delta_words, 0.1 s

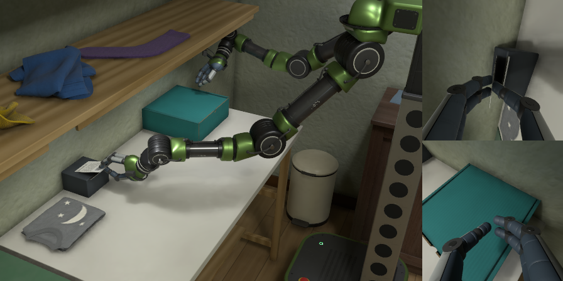R -20 882 2059, -62 77 -17, -26 0 96, 4, tips 0 -11 146, 12 10 146, -12 10 147. L -325 935 1449, -91 21 36, 20 98 -7, 0, tips 0 6 145, 12 -7 146, -12 -7 146. Base. Camera 1040, 1 49 87, 100 -3 0

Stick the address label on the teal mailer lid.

R right 0 open 1t500500500i500501500m500500500 L right 3 up 10 near 1 tipaway 0t500492496i500506498m500506497 B500500500
